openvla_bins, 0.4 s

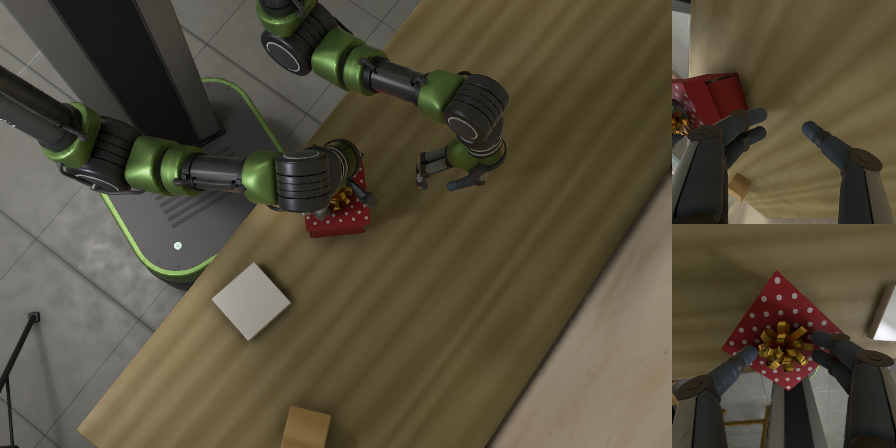R -3 -58 1217, -1 25 97, -62 76 -20, 60, tips 0 -39 145, 12 38 146, -12 39 146. L 179 -74 1250, -39 36 85, 92 19 35, 38, tips 0 29 145, 12 -27 146, -12 -27 146. Base. Camera 1281, 1 -25 -97

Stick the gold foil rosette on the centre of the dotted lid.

128 128 128 128 128 128 149 128 124 128 128 132 128 128 132 128 128 128 128 128 128 128 77 128 128 128 128 128 128 128 128 128 128 128 128
